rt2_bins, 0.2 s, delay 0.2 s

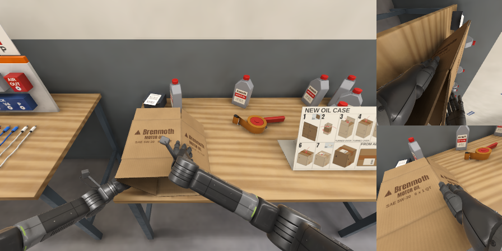R 484 83 897, 28 63 -73, 79 -59 -20, 32, tips 56 104 74, 27 144 96, 3 157 95, -18 147 95, -40 124 84. L 484 185 879, 34 -84 41, -75 2 66, 29, tips 56 -104 74, 27 -144 97, 5 -152 103, -18 -145 98, -40 -123 85. Base. Head 0 43. Camera 74 4 1482, 72 0 -69, 0 -100 0

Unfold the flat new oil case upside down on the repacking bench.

0 133 106 142 154 127 128 177 128 128 128 129 128 128 128 128 128 128 127 129 128 128 128 132 116 132 151 127 130 175 128 128 128 128 129 129 128 128 128 128 128 128 128 128 128 128 128 128 128 128
